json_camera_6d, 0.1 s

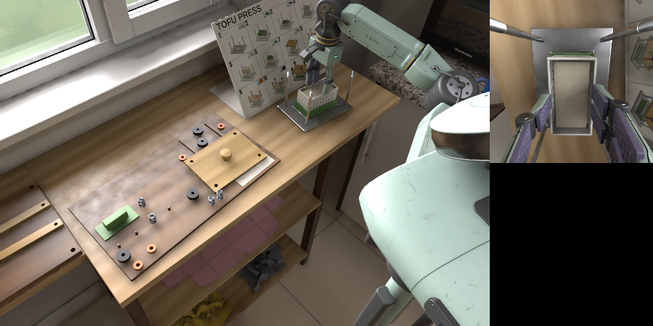R 224 -239 1208, -1 65 76, -55 -64 54, 50. Base. Camera 864, 1 -65 -76
{"arm": {"position": [0.224, -0.239, 1.208], "rotation": [-0.835, 0.413, -0.363, -0.550, -0.635, 0.542], "gripper": 0.050}, "base": [0.000, 0.000, 0.000]}

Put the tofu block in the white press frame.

{"arm": {"position": [0.224, -0.239, 1.207], "rotation": [-0.835, 0.413, -0.363, -0.550, -0.635, 0.542], "gripper": 0.063}, "base": [0.000, 0.000, 0.000]}
